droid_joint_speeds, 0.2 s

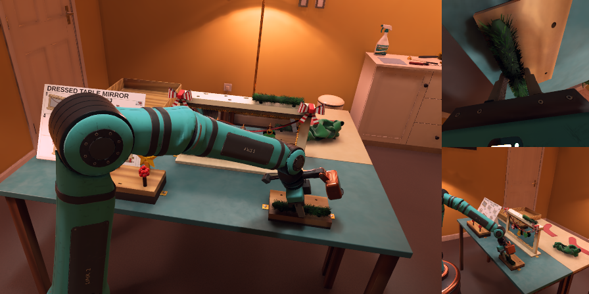R joints 45 5 111 -9 40 51, 545 -507 54, 21 -34 -92, 98 4 20, 36. Base. Camera -316 -377 739, 85 14 -50, 19 -98 5

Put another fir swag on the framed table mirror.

[0.00, -0.02, -0.04, 0.01, 0.05, -0.01, 1.00, 0.000, 0.000, 0.00]
